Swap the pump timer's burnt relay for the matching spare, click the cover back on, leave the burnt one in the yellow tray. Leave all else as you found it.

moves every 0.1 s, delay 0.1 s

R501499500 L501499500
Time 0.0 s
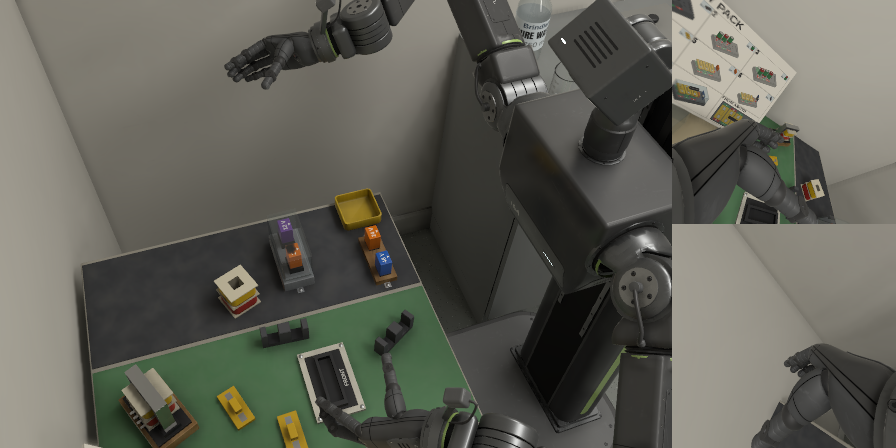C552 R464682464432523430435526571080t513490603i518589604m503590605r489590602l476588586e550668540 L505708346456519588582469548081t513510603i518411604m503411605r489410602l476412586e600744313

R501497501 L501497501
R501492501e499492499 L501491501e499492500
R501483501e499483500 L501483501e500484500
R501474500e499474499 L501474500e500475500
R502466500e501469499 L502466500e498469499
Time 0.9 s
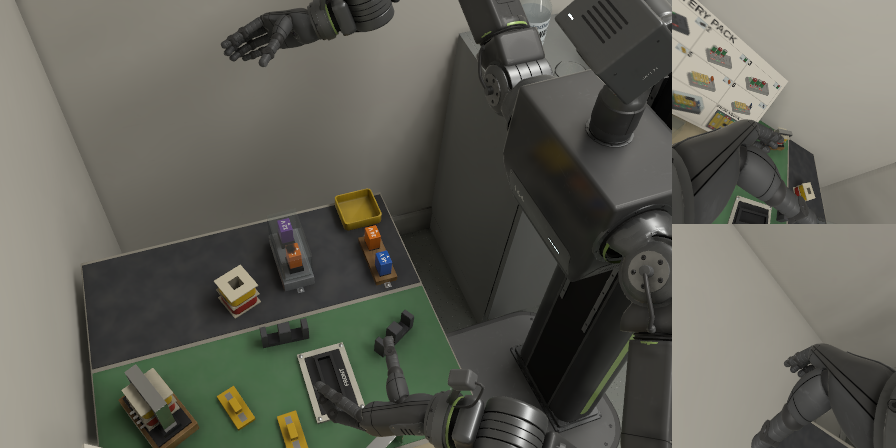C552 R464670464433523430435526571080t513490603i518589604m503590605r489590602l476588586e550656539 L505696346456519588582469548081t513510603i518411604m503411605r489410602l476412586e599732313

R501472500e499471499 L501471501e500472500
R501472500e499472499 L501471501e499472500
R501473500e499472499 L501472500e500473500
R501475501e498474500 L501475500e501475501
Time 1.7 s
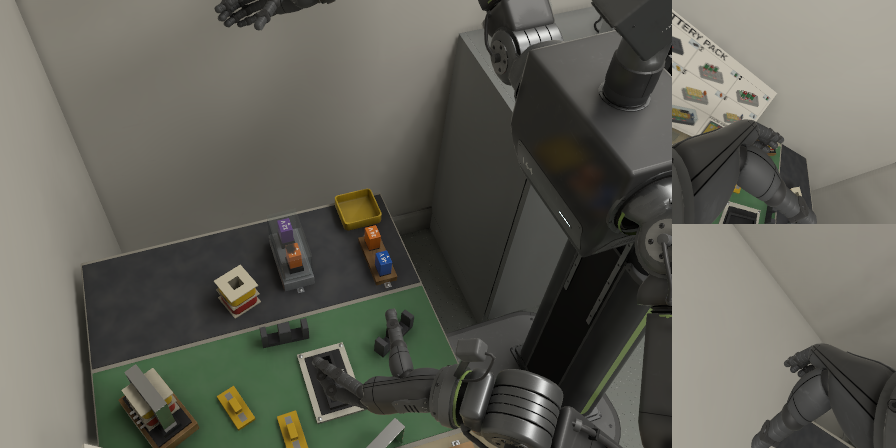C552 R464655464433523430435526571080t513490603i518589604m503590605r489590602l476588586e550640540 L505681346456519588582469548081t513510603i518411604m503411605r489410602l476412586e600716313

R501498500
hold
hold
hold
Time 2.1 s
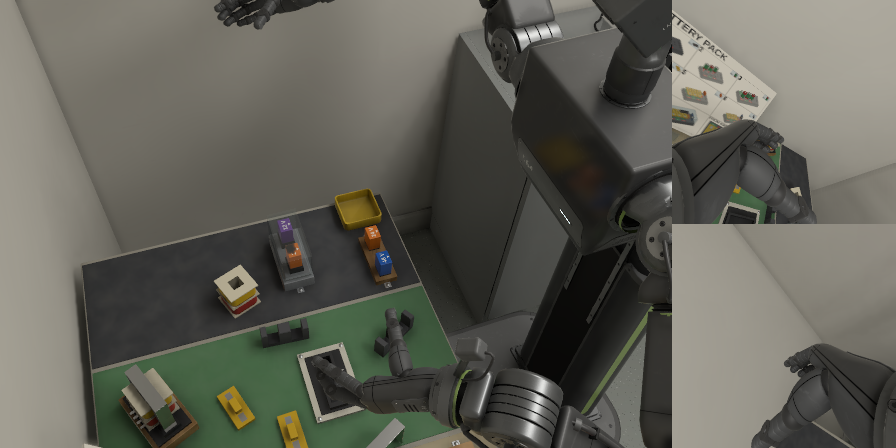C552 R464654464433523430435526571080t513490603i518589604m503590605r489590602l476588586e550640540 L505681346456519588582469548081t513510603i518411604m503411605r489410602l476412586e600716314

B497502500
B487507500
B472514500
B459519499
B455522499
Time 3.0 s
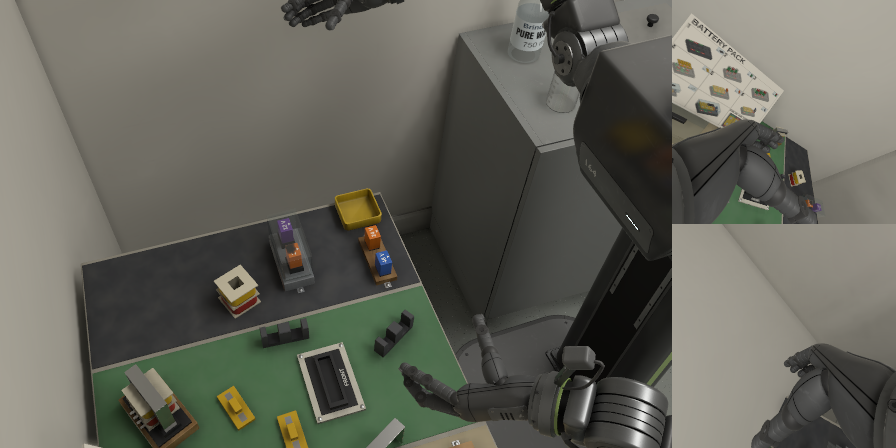C552 R490653461432523430435525571080t513490603i518589604m503590605r489590602l476588586e574640537 L531680343456519588582469548081t513510603i518411604m503411605r489410602l476412586e624716311

hold
hold
hold
hold
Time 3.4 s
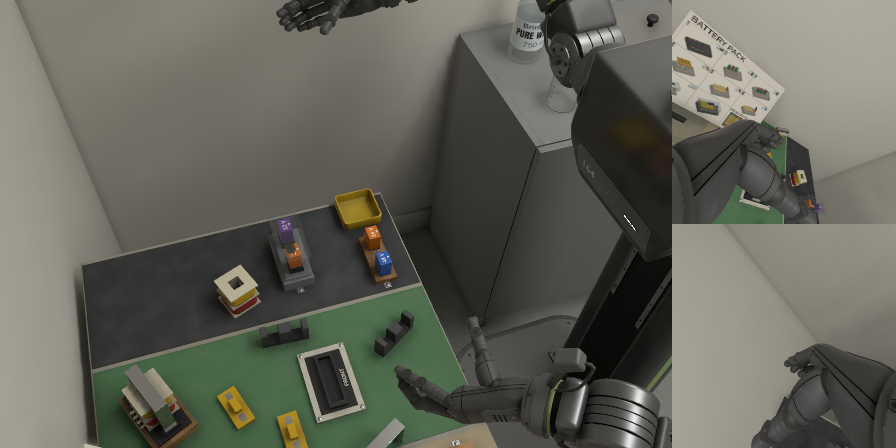C552 R487655462432523430435526571080t513490603i518589604m503590605r489590602l476588586e574640537 L528681343456519588582468548081t513510603i518411604m503411605r489410602l476412586e624716311

hold
hold
hold
hold
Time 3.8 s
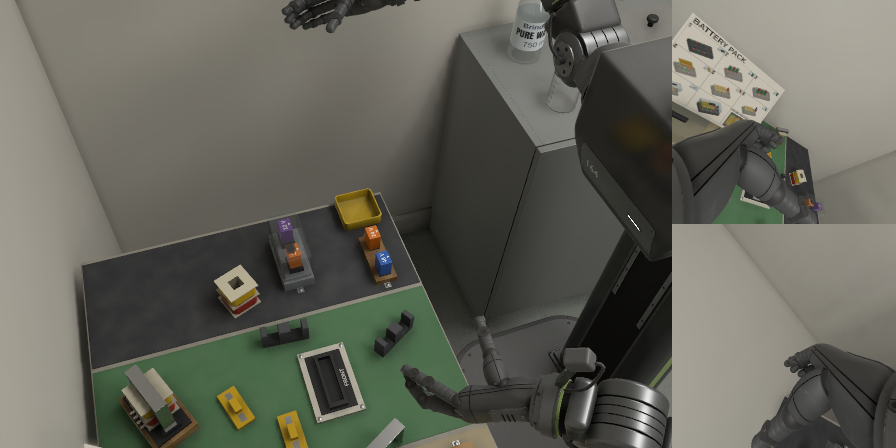C552 R489654461432523430435526571080t513490603i518589604m503590605r489590602l476588586e575640537 L530680343456519588582469548081t513510603i518411604m503411605r489410602l476412586e625716311

hold
R503499501
hold
hold
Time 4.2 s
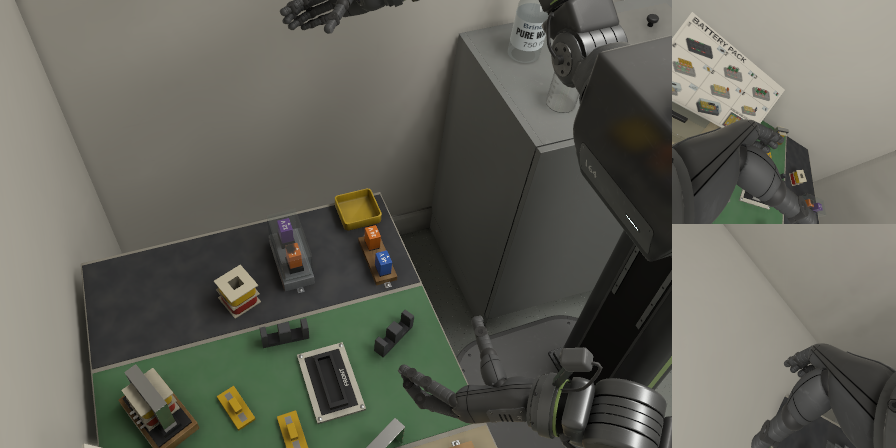C552 R489654461432523430435526571080t513490603i518589604m503590605r489590602l476588586e575640537 L530681343456519588582469548081t513510603i518411604m503411605r489410602l476412586e625716311

hold
Rr500495501l500499500
Ri501500500m501500500r500472498l501485506
Ri502500500m502500500r501448478l504459500
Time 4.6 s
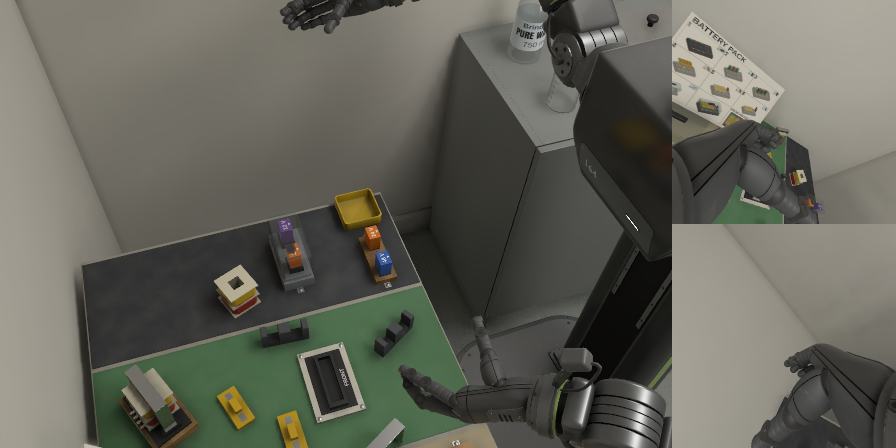C552 R488654461432523430435526571080t513490603i518589604m503590605r489589602l476587586e575640537 L529681343456519588582469548081t513510603i518411604m503411605r489410602l476412586e625716311

Rr502454460l506448478
Rr500476459l504464462
Rr501494478
Rr501499493l500500485
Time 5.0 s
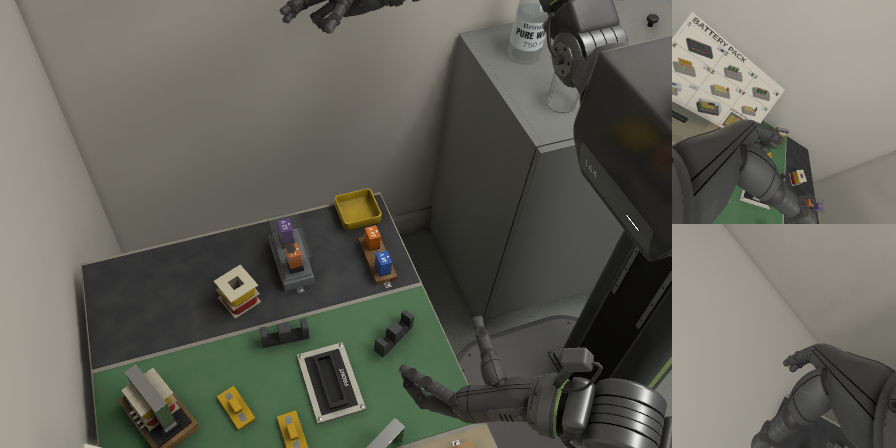C552 R489654461432523430435526571080t513490603i520589604m505590605r491534566l482533567e575640537 L529681343456519588582469548081t513510603i518411604m503411605r489410602l476412586e625716311

Rr501500498l501500496
R502501503500499499500t500505501i500492501m500495500r500501497l501500496 L499501504499500499500t500496501i500505501m500505500r500505500l500503502
R503507507501497497500t500510501i500487501m500489500 L495503513498500497500
R504515515502494493500t500511501i500487500m500488500r500500498 L488508525496500495500t500496501i500506501m500505500r500505500l500503502
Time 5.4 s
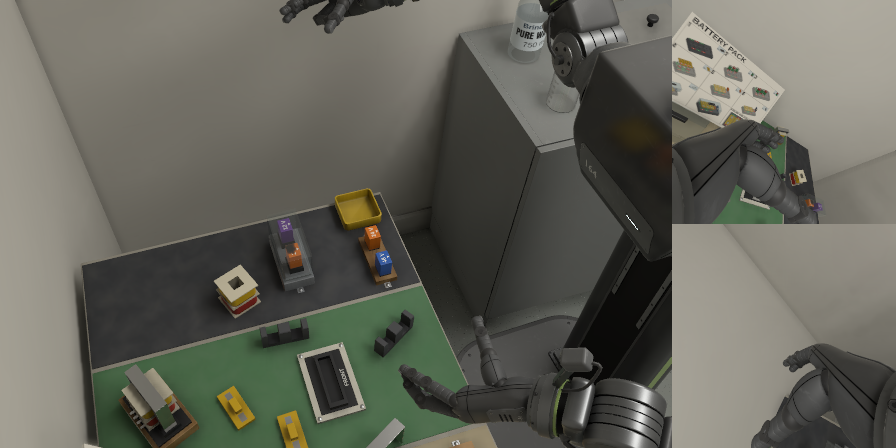C552 R489654462432523430435526571080t513491604i520586605m505588605r492534557l482532552e575640537 L529681343456519588582469548081t513509604i518413605m503412605r489411602l476413586e625716311

R505526523504491489500t500513500i500489500m500488500 L480512540494501492500t500494500i500505500m500505500r500505500l500504502e471491502
R506536529505487487500t500512500i500488500m500488500 L473517552492502489500t500497500i500501500m500501500r500505500l500504502e461485503
R506545531505484486500t500512500i500489500m500488500 L468520559490502487500t500486502i500506501m500503500e455477503
R505551526506480488500t500505500i500495500m500493500e503565525 L466523562489503487500t500499500i500501500l501500500e451472506
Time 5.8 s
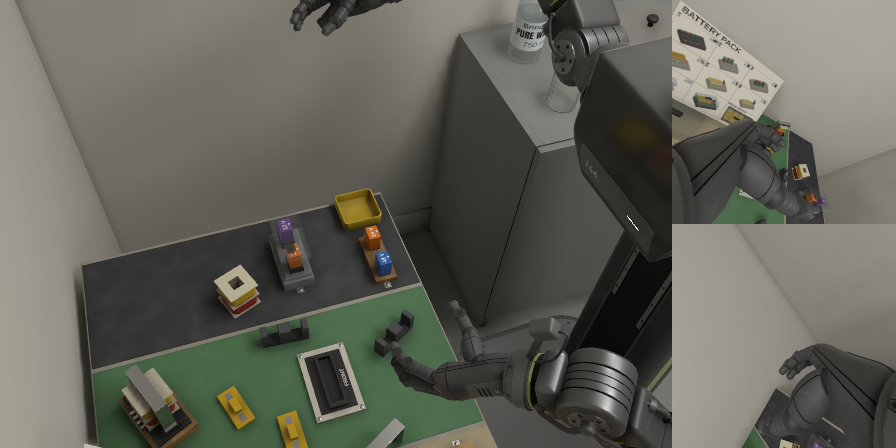C552 R490661467440532426432530567052t513506605i520570605m505572605r492534556l482532550e577649543 L524684353459527587580465549072t513503605i518419606m503418605r490419602l476418589e617714311

R504554517507478490500t500504500i500497500m500495500e506546517 L465525562488504488500t500490500i500505500m500503500l500501500e449472510
R502553510508476494500t500503500m500497500 L464528560488505490500t501476498i500511500m500507500e448475516
R500551505508477497500t500504500 L464530558487507493500t500504499i500498499m500501500e447483524
R498548502509477500500t500504500i500498500m500498500 L464533557486508495500l500501501e449484527
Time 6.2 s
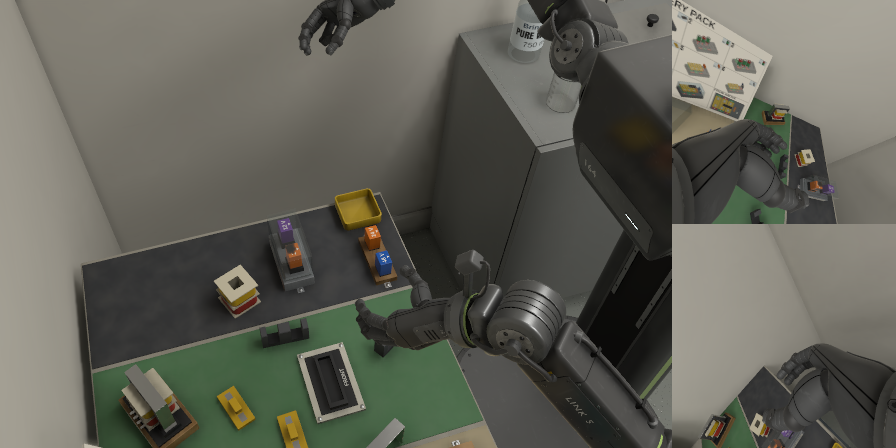C552 R491677474462542418423535553038t513513605i520563605m505564605r492534556l482532550e579665550 L513692372467542585577461550053t513489605i518426606m503422605r490420602l477420589e602706314

R495544500509477502500t501513498i500493499m500493498r500500498l500501499 L464535556485510498500m500497500l501501501e451489532
R493541497510477504500t500501500i500501500m500499500r500501500l500501500 L464537556484510500500l501500500e454492535
R490538496510478506500i500502500m500502500 L464539554484511503500i500499500l500499500
R489536494511478507500r500500501l500500501 L465540554483512505500
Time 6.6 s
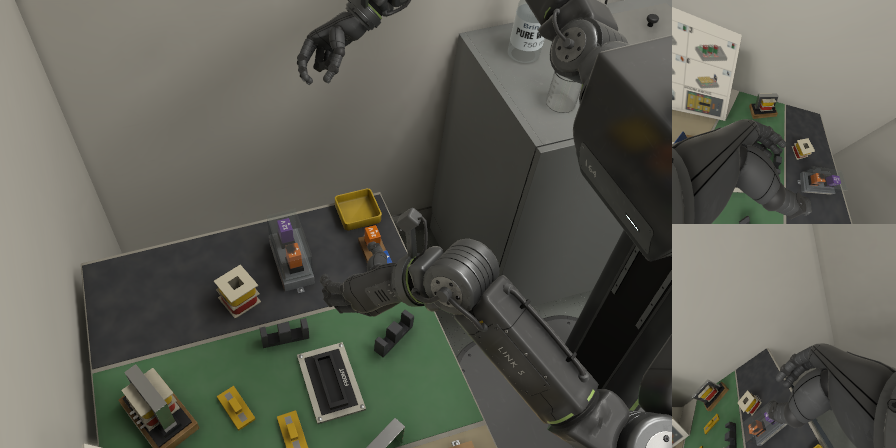C552 R490692474483550415411530536025t513522604i520559605m505559604r492534555l482533549e578668550 L502703389477555580580465548067t513500604i518421605m503421605r490420602l477420590e587702323

R487534493511479508500 L465542553482513508500
R486533493511479508500 L466543553482513509500
R485533493512479508500t500499500 L467544552482513511500
R484533493512480509500 L470544551482512511500
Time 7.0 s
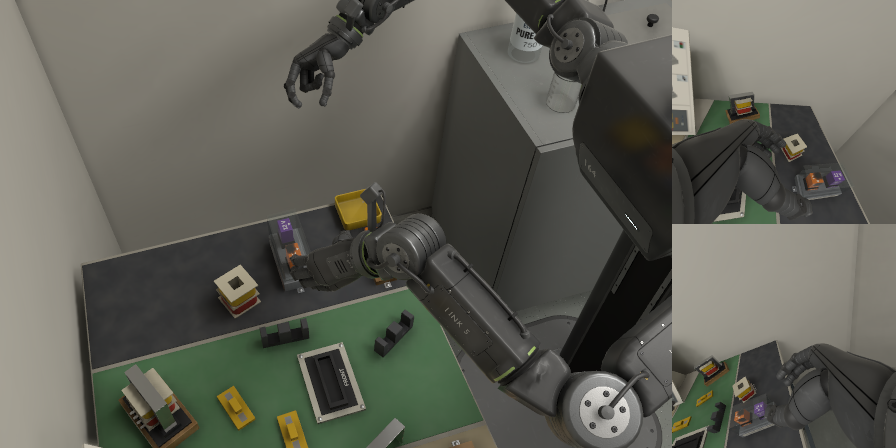C552 R487703472498559419404520517033t513517605i520562605m505563605r492534556l482533550e571679549 L491716406483568571588478542068t513501604i518420605m503420605r490420602l477419590e575703336

R483532493512480509500 L474543547483512512500e478507547
R483532492512480509500 L479542541486509510500e483507543
R482533492513480509500 L484540532490506507500
R482533492513481510500 L490538524495503504500
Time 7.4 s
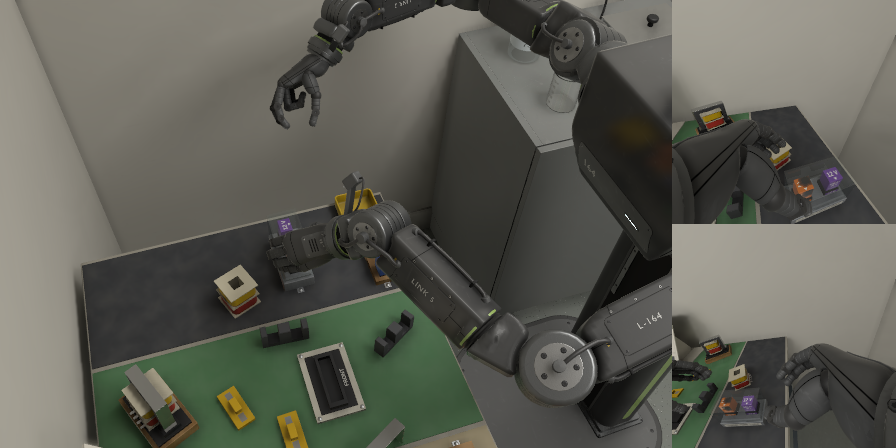C552 R481714471509569428401511497034t513516605i520562605m505563605r492534556l482533550e564692544 L482730420483578560595495532068t513501604i518420605m503420605r490420602l477419589e568705350

R482532492513482510500 L493538519
R484529493511484509500 L496536515
R487523494509487507500 L497533513
R491517496507490505500 L499526510
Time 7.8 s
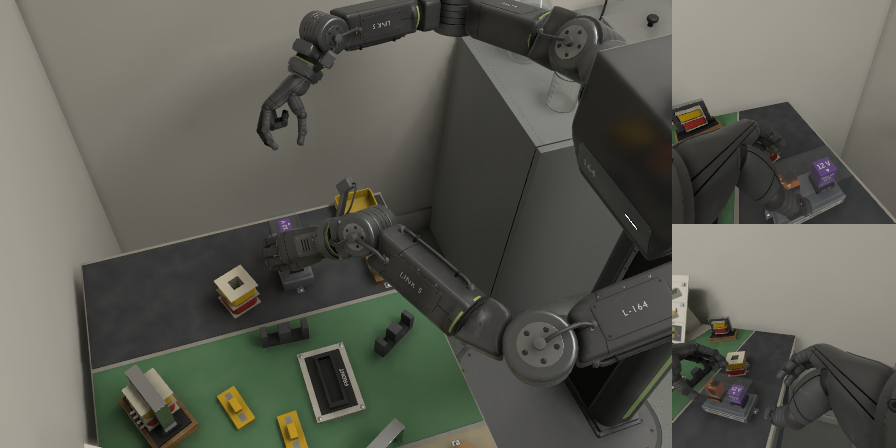C552 R475725469515579440402503478034t513516605i520562605m505563605r492534556l482533550e556702537 L479742427483580557596500530068t513501604i518420605m503420605r490420602l477419589e567710359

L500516506
hold
R501500499
hold
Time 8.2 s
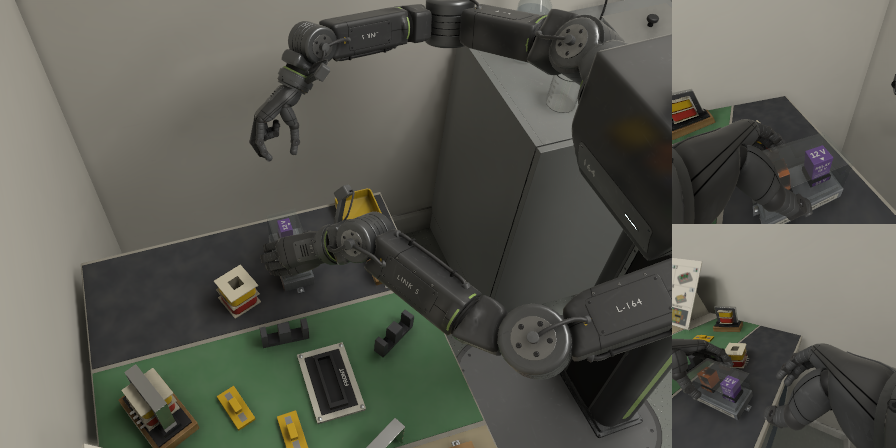C552 R473729469517583446405500470034t513516605i520562605m505563605r492534556l482533550e554705534 L478749430482580557596500530068t513501604i518420605m503420605r490420602l477419589e567713363

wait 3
R502498499 L502498499
L503498499
hold
hold
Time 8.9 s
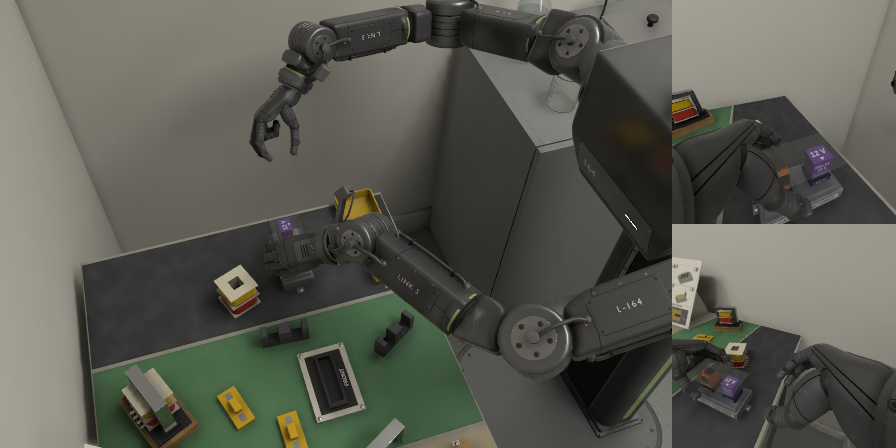C552 R473729468517583447405500470034t513516605i520562605m505563605r492534556l482533550e553705534 L478749430482580557595500530068t513501604i518420605m503420605r490420602l477419589e567713363

R502499500
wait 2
L501499500t500497500i500504500m500502500r500502500
Lt500491500i500509500m500508500r500508500l500505502
L500500500t500487500i500513500m500512500r500512500l500509502
